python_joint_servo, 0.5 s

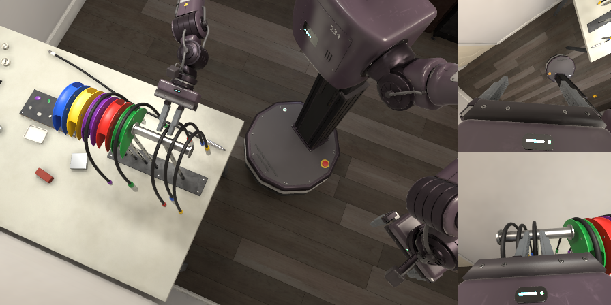R joints 51 52 -59 119 -21 -31 77, 589 -43 1267, 77 54 -34, 57 -82 0, 20. L joints 12 145 -13 100 -84 53 90, 326 499 1413, 0 0 -100, 0 -100 0, 110. Torso joints 929. Base. Camera 634 339 2220, -15 -24 -96, -84 54 0
right.servo_j([0.888, 0.916, -1.023, 2.072, -0.373, -0.542, 1.350])
right.gripper.move(0.020)
left.servo_j([0.212, 2.527, -0.230, 1.744, -1.465, 0.928, 1.571])
left.gripper.move(0.110)
torso.move(0.929)
base.move(0.000, 0.000, 0.000)

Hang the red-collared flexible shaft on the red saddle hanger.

right.gripper.move(0.000)
